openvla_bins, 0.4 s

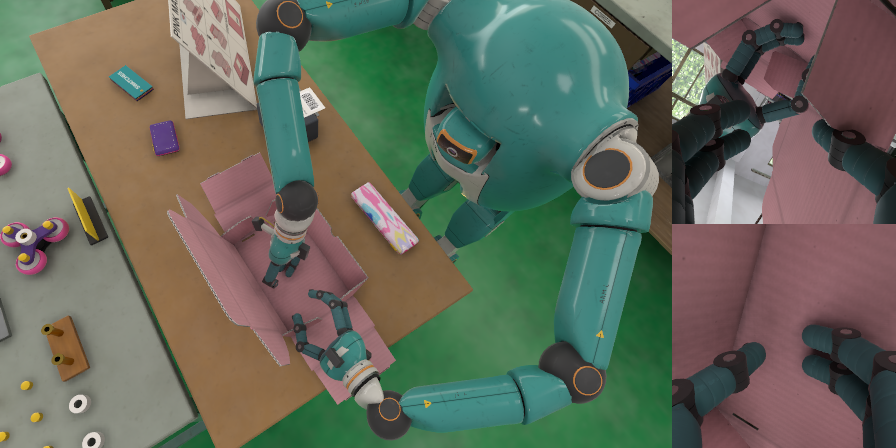R -121 111 880, -23 65 73, 46 -59 67, 24, tips 0 -21 145, 12 20 147, -12 20 147. L -53 162 775, -59 -60 54, -63 76 16, 42, tips 0 28 145, 12 -31 147, -12 -31 147. Base. Camera 1678, 5 -41 -91

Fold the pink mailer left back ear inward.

128 128 128 128 128 128 80 128 128 128 128 128 128 128 128 128 142 124 139 121 122 140 90 128 130 129 128 128 128 128 128 128 128 128 128
